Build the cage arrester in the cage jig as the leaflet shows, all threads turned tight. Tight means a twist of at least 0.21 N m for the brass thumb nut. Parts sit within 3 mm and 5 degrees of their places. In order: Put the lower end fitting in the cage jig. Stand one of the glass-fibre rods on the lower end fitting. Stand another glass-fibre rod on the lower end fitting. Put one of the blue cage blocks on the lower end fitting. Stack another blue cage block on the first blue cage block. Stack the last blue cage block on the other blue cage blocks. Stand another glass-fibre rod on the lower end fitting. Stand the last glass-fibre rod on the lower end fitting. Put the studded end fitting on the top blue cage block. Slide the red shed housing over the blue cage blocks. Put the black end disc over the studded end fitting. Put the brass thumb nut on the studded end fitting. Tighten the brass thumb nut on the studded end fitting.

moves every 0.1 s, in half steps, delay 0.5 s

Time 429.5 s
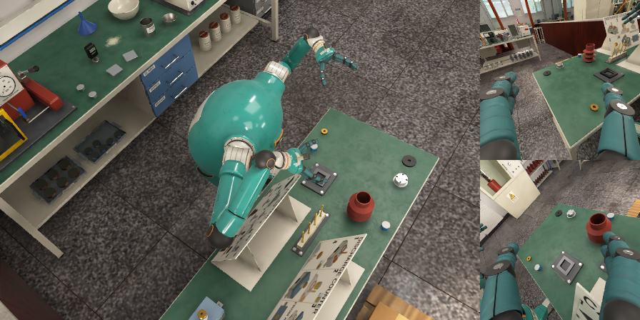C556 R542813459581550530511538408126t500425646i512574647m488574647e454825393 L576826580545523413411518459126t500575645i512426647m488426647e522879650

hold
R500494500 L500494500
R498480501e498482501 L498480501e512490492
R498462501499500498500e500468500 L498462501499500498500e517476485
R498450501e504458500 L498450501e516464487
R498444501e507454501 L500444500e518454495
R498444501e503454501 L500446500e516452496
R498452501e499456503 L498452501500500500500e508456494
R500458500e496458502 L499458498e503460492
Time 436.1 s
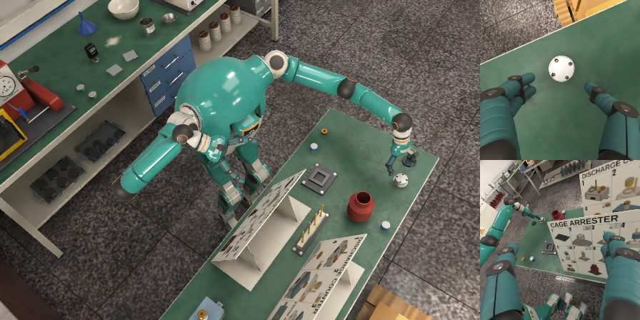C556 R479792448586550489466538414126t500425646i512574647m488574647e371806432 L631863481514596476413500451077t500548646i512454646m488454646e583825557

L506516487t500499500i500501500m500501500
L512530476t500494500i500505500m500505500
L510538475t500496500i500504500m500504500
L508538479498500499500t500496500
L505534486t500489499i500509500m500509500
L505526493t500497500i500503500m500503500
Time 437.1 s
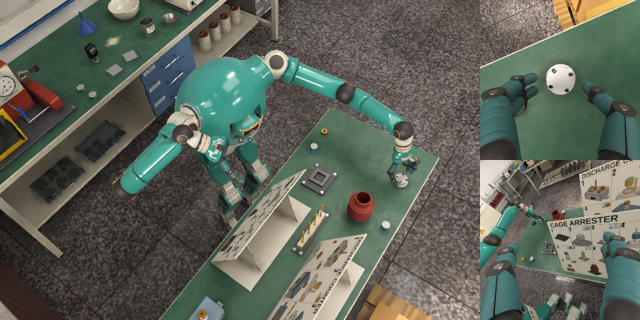C556 R479792448586550489466538414126t500425646i512574647m488574647e371806432 L633871476514596475413500451069t500544646i512458646m488458646e581826551

Lt500495500i500505500m500505500
Lt500495500
Lt500495500i500505500m500505500
Lt500495500i500505500m500505500
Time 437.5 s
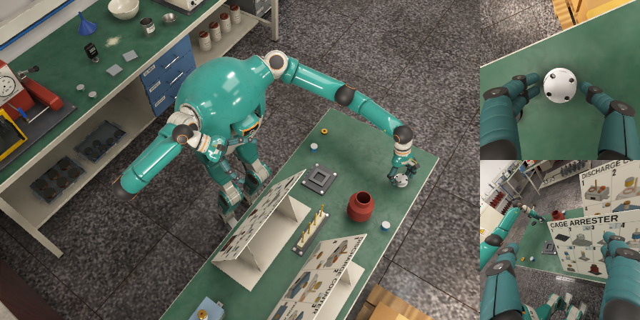C556 R479792448586550489466538414126t500425646i512574647m488574647e371806432 L633874475514596475413500451065t500541645i512460647m488460647e580827549

Lt500495500i500505500m500505500
Lt500495500i500505500m500505500
Lt500498500i500505500m500505500
Lt500501500i500505500m500505500
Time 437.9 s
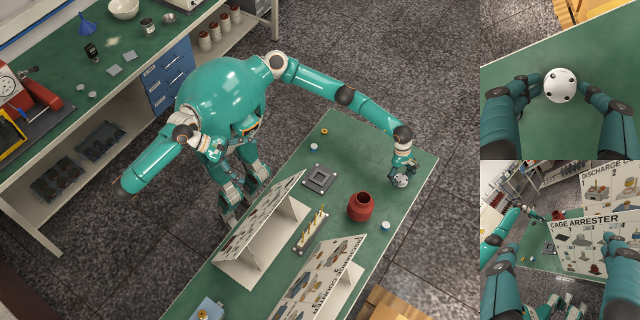C556 R479792448586550489466538414126t500425646i512574647m488574647e371806432 L633874475514596475413500451057t500538645i512463647m488463647e580827549

Lt500501500i500505500m500501500
Lt500495499i500502499m500502499
Lt500487497i500506498m500506498
Lt500481495i500510497m500511497
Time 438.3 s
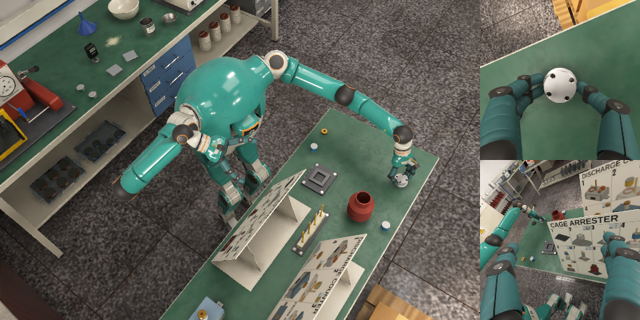C556 R479792448586550489466538414126t500425646i512574647m488574647e371806432 L633874475514596475413500451049t500533646i512468647m488468647e580827549

Lt500482495i500512497m500512497
Lm500513497
Li500513497
hold
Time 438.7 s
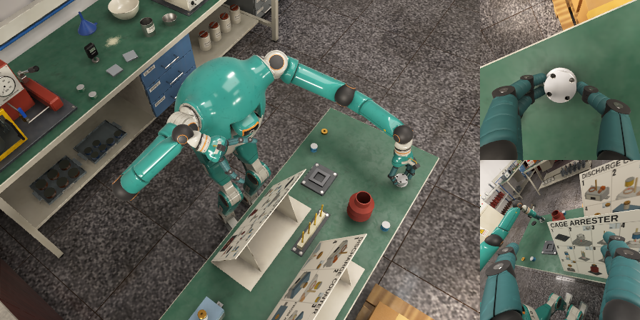C556 R479792448586550489466538414126t500425646i512574647m488574647e371806432 L633874475514596475413500451046t500533646i512471647m488470647e580827549

hold
L497474500500502500500
L492452501500506500500
L475448504500516500500
L457462506499526502500e507506529
L449476510499532502500
L451486510502532501500
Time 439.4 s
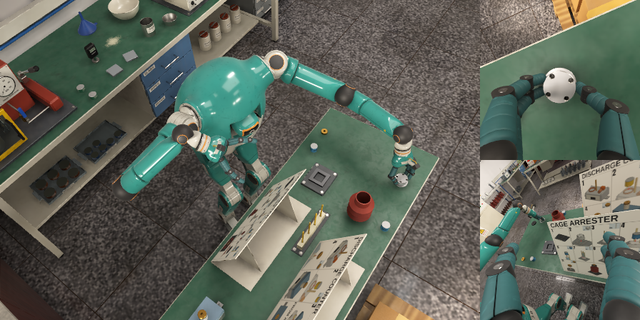C556 R479792448586550489466538414126t500425646i512574647m488574647e371806432 L633874475514596475413500451042t500530645i512471646m488470646e580827549

L457492509502526501500
L462492505500522500500
L471494507500518500500
L478494504499514502500
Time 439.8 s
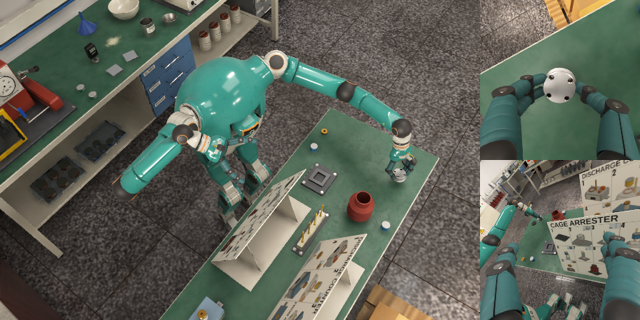C556 R479792448586550489466538414126t500425646i512574647m488574647e371806432 L628865476512596473408500461042t500530645i512472646m488470646e582826554

L489498502500508503500
hold
hold
hold
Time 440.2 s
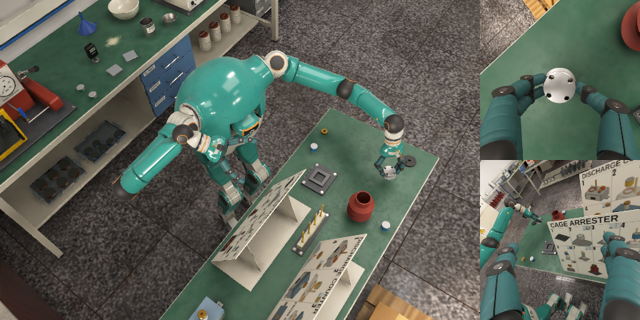C556 R479792448586550489466538414126t500425646i512574647m488574647e371806432 L618863478507596472402501481042t500530645i512472646m488470646e583828560

B499498500
B494493500
B487486501
B480479501
